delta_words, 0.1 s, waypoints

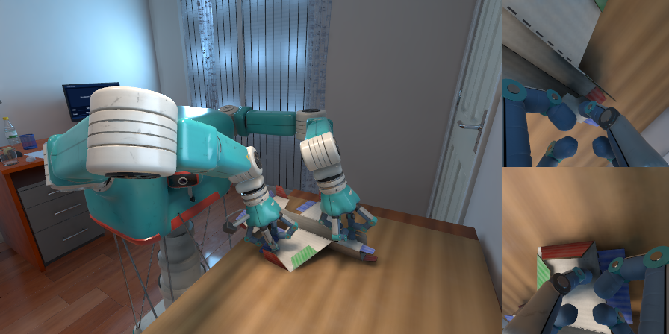R 49 388 508, 34 94 -10, 19 4 98, 6, tips 0 0 122, 19 0 91, 0 19 91, -20 0 91. L 221 357 501, 37 92 -9, 59 -16 79, 6, tips 0 0 123, 20 0 91, 0 -20 91, -19 0 91. Base. Camera 1220, -1 34 94, 100 3 0

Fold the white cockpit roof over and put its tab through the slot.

R up 5 away 5 tipaway 1 ccw 1 tipleft 1 open 5t500496503i501500501m500500500r500500500 L right 1 near 1 tipaway 1 open 1t500501501i500500500m500499501r500500500 B500500500
